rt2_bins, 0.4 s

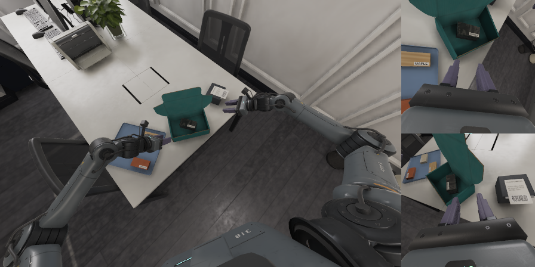R 558 -307 197, 51 64 -57, 78 -62 0, 40. L 495 73 196, 28 -54 -79, -67 -70 24, 41. Base. Camera 213 -20 854, 35 -13 -93, -35 -94 0

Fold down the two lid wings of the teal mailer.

0 178 150 148 128 128 128 145 196 141 141 117 88 95 145 128 128 128
